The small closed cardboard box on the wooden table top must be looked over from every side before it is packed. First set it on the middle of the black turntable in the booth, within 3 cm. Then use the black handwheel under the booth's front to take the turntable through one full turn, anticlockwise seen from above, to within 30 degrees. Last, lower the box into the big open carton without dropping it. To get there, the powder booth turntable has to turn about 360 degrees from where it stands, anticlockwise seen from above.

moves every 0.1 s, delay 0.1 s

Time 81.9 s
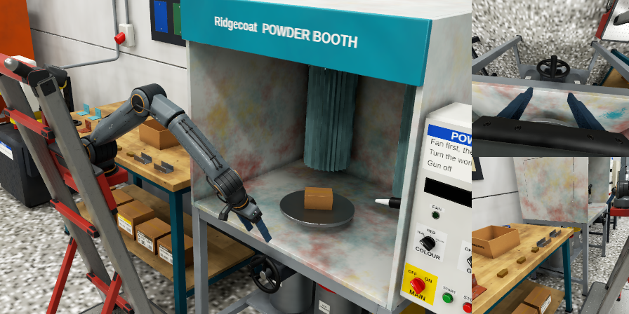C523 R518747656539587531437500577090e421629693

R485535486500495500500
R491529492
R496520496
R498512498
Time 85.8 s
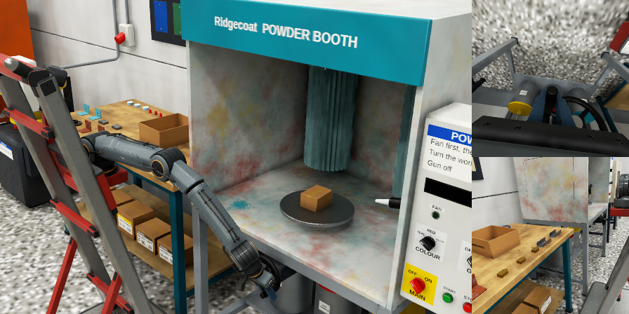C523 R530809647536587534432500573021e438686678

R480530520
R477524523
R475515525
R474506527
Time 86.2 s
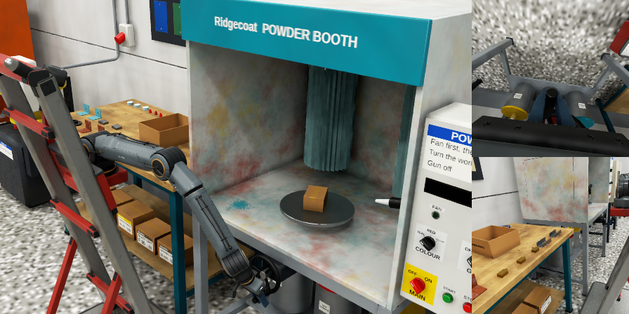C523 R523818654537586534432500573022e438683678

R474496527
R477485524
R480476521
R484467517
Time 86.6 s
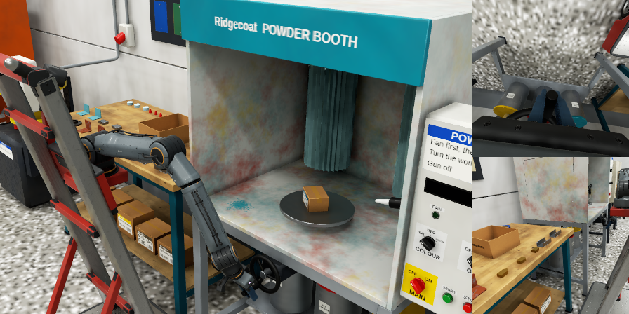C523 R513817664537587534432500573021e437671680

R489461512
R496457505
R502455499
R509454492
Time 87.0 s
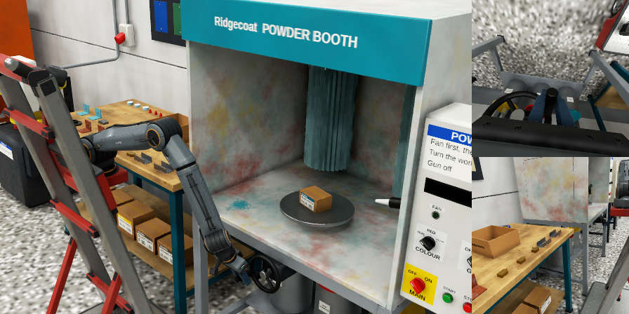C523 R507803670536587535432499573022e434655684

R515458486
R520464480
R524472476
R527480473
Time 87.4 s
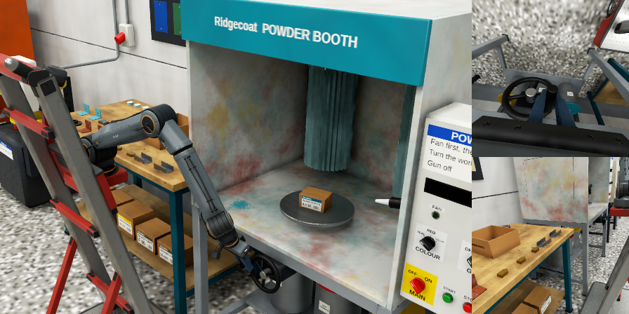C523 R510786667535587535432498573022e430646687

R527489473
R527498473
R526507474
R524516476
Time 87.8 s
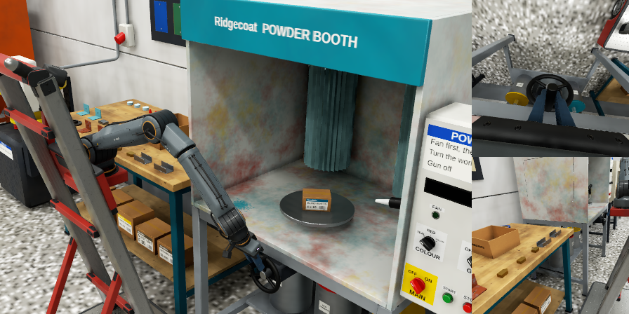C523 R522780655535587535432499573022e433655683

R521524478
R516532484
R512539488
R505543494
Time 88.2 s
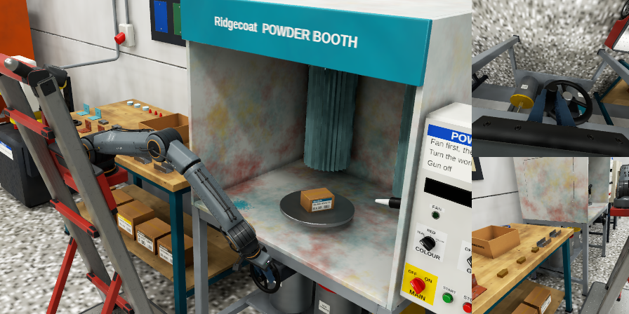C523 R529788647537587534432500573021e436668680

R500546499
R494546506
R489544511
R484539516
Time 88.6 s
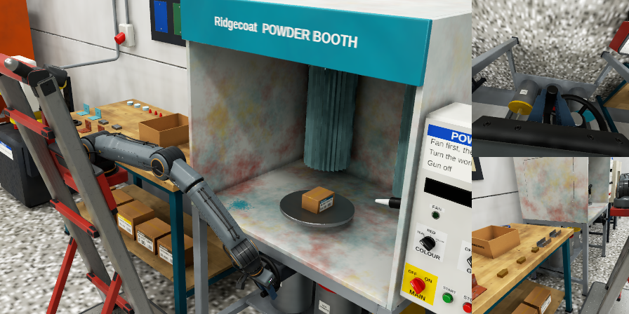C523 R531805646537587534432500573022e438684678

R482532519
R478526523
R476519525
R475509527
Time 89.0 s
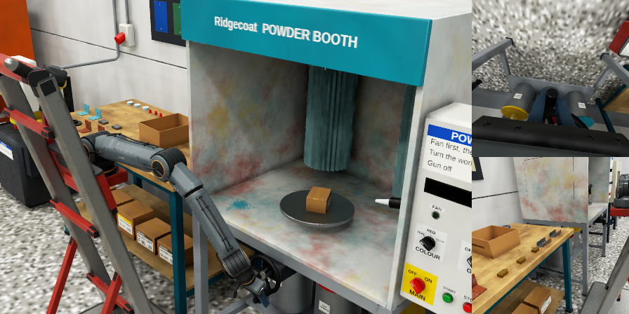C523 R523818654537586534432500573022e438682678

R474500528
R476488525
R479479522
R483470518
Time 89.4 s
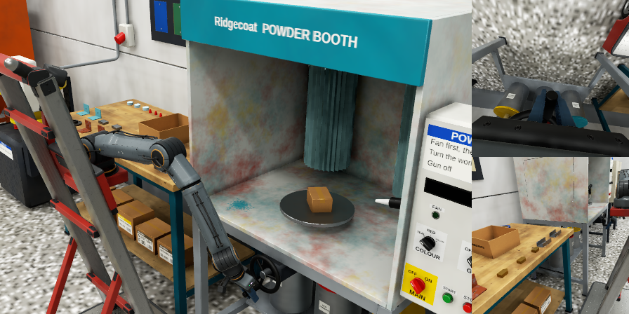C523 R514818663536587534432500573021e437672680

R487463514
R493457508
R500456501
R507455494
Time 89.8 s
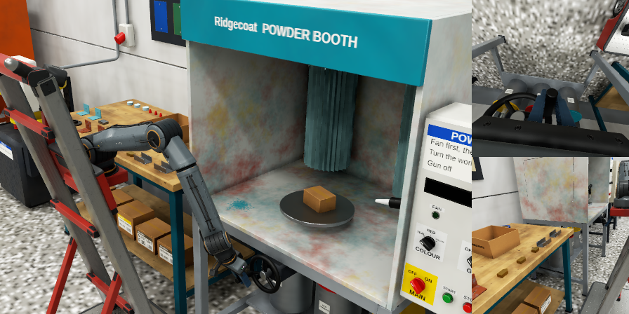C523 R507802670536587534432500573022e433652685

R513457488
R518461482
R522467478
R524477477
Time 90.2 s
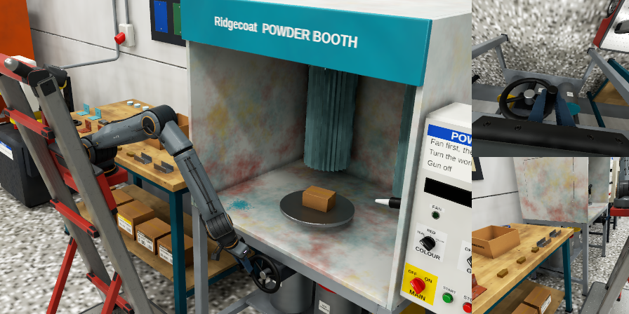C523 R511785666535587535432498573022e430646686

R522485478
R519492481499500499500
R513496486
R507499493
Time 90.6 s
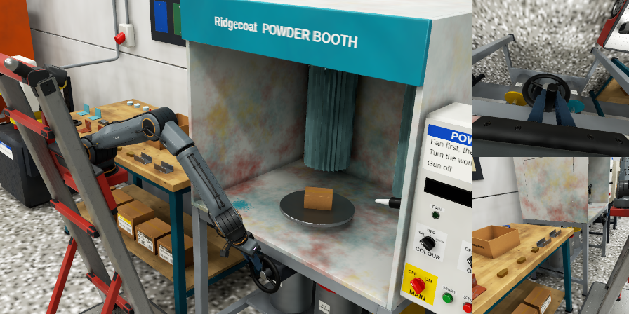C523 R518780659536587534432499573022e431649685

hold
hold
R500500500500500500500
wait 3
R500500500500500500525
hold
hold
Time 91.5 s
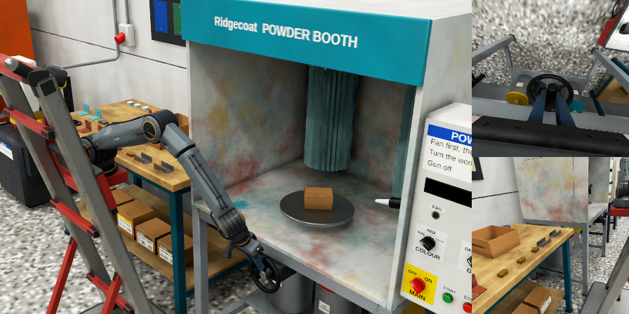C523 R520780657536587535432499573021e431650684

hold
hold
hold
R500499500500500500540
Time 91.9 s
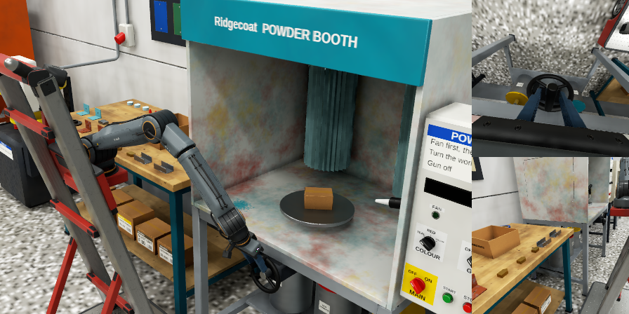C523 R520780657536587535432499573046e431650684

R500494499499500499540
R500486497499500499538
R500474498
R500464500500502500500
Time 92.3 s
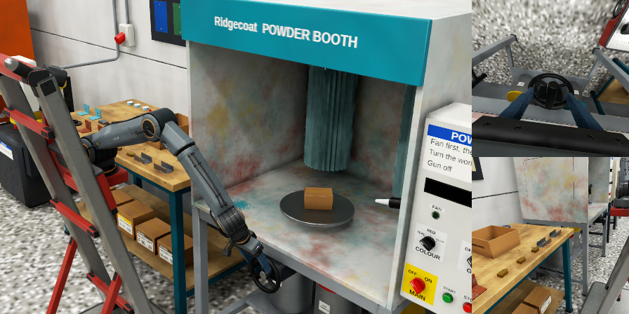C523 R520777657536587534432500573086e431648685

R504455504500504501500
R509451510500507501500
R517453518499509501500
R522457524499511501500
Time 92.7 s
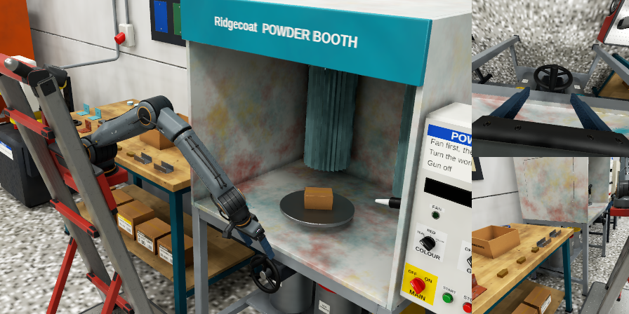C523 R522757659538587530438500578106e426633693

R528464529499513501500
R530467531499514501500
R532471533500514502500
R533474534500514502500
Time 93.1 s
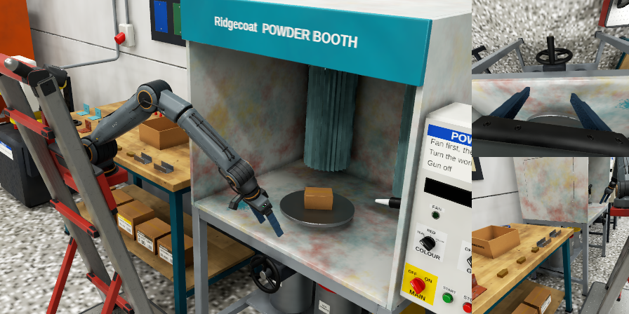C523 R533743670541588522452501588106e426626702

R534477535499513501500
R535478536499513501500
R535481535500514501500
R534483535500514501500
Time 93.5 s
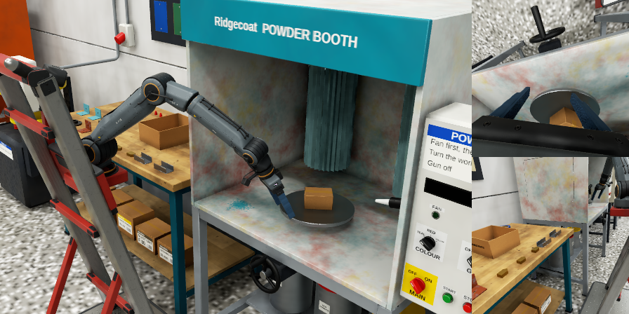C523 R549731686543590511473501596106e431624716

R533484535500513501500
R534485536500513501500
R535486536500514501500
R536487537500514501500
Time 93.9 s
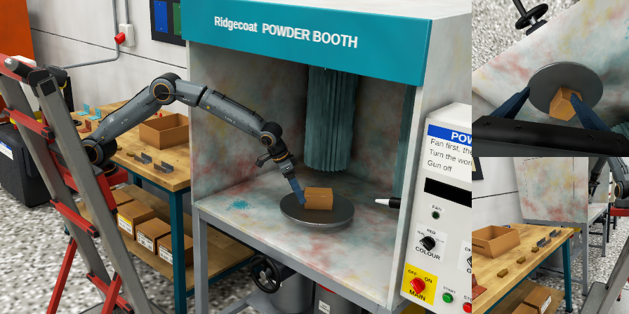C523 R562726699542591504490500600106e435626723

R534492533500512501500
R530498528500511501500
R522504519500508500500
R514508511500504499500
